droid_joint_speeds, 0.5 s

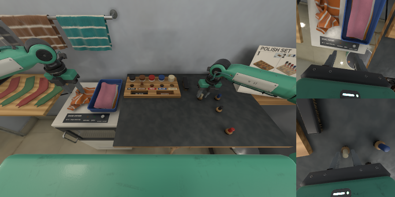R joints 85 63 -94 108 -95 83 -135, 544 -350 894, -1 0 -100, 0 -100 0, 36. L joints 112 73 -107 119 97 -91 45, 477 381 1009, 0 0 -100, 0 -100 0, 58. Torso joints 608. Base. Head 0 52. Camera 130 0 1392, 61 0 -79, 0 -100 0

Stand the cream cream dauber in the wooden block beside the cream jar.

[0.00, 0.00, 0.00, 0.01, -0.01, -0.01, 0.01, 0.79, 0.00, 0.00, 0.00, 0.00, 0.00, 0.00, 0.00, 0.48, 0.000, 0.000, 0.000, 0.000, 0.00, 0.00]
